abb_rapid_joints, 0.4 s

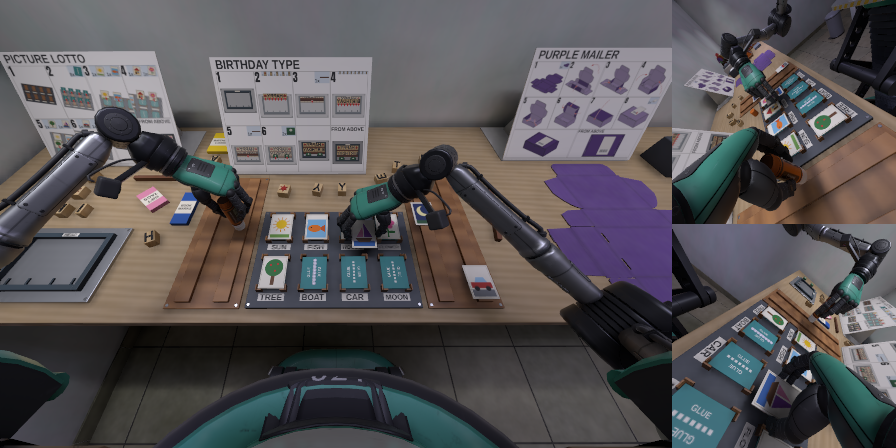R joints 36 37 -39 111 75 -79 -43, 408 -63 55, 0 1 -100, 0 100 1, 52, tips 15 13 125, 24 80 125, 6 80 125, -10 41 58, -22 41 53. L joints 34 57 -25 105 96 -85 -60, 431 231 98, 0 -1 -100, -1 100 -1, 18, tips 14 -31 124, 25 -65 125, 6 -63 125, -10 -43 55, -22 -42 50. Torso joints 251. Base. Head 0 48. Camera 127 0 493, 57 0 -82, 0 -100 0
T_ROB_R: MoveAbsJ [36.5,37.3,-39.2,110.9,74.7,-79.5,-42.6], vmax, fine, tool0;
T_ROB_R: g_MoveTo 52.4;
T_ROB_R: Set_thumb [15.1,12.9,124.6];
T_ROB_R: Set_index [23.8,80.2,125.2];
T_ROB_R: Set_middle [6.2,80.4,125.0];
T_ROB_R: Set_ring [-10.4,41.4,58.1];
T_ROB_R: Set_little [-21.7,41.1,52.6];
T_ROB_L: MoveAbsJ [34.2,56.9,-25.1,104.9,96.1,-84.9,-60.5], vmax, fine, tool0;
T_ROB_L: g_MoveTo 18.1;
T_ROB_L: Set_thumb [14.5,-30.7,124.0];
T_ROB_L: Set_index [24.6,-64.7,124.7];
T_ROB_L: Set_middle [6.0,-62.8,125.0];
T_ROB_L: Set_ring [-9.9,-43.2,55.5];
T_ROB_L: Set_little [-21.8,-42.0,50.4];
Set_torso [251.5];
Set_base [0.0,0.0,0.0];
Set_head [0.1,48.4];

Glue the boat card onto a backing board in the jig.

T_ROB_R: MoveAbsJ [35.4,30.0,-47.8,118.9,62.9,-78.3,-28.8], vmax, fine, tool0;
T_ROB_R: g_MoveTo 37.6;
T_ROB_R: Set_thumb [15.9,19.4,123.6];
T_ROB_R: Set_index [22.9,76.8,124.5];
T_ROB_R: Set_middle [6.1,77.0,124.4];
T_ROB_R: Set_ring [-10.6,41.6,58.0];
T_ROB_R: Set_little [-21.1,40.3,53.1];
T_ROB_L: MoveAbsJ [34.1,57.1,-25.0,105.1,96.0,-84.9,-60.4], vmax, fine, tool0;
T_ROB_L: g_MoveTo 3.2;
T_ROB_L: Set_thumb [16.8,-56.5,114.2];
T_ROB_L: Set_index [21.8,-49.3,119.0];
T_ROB_L: Set_middle [5.6,-50.4,119.4];
T_ROB_L: Set_ring [-10.3,-42.8,55.7];
T_ROB_L: Set_little [-21.3,-41.7,51.0];
Set_base [-0.1,0.0,0.0];
